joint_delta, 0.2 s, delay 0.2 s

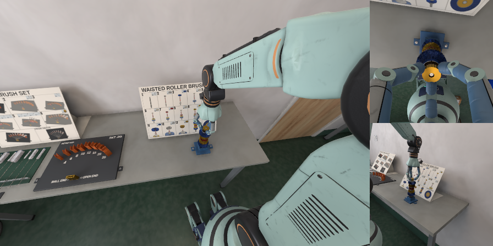R joints 5 -5 119 1 56 119, 340 -29 187, -1 0 -100, -58 -82 0, 24, tips 0 -20 145, 18 10 146, -17 10 145. Torso joints 189. Base. Camera 50 183 634, 60 -22 -77, -35 -94 0

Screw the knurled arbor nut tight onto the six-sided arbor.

R499498500498499883502t500498500i502501500m498501500
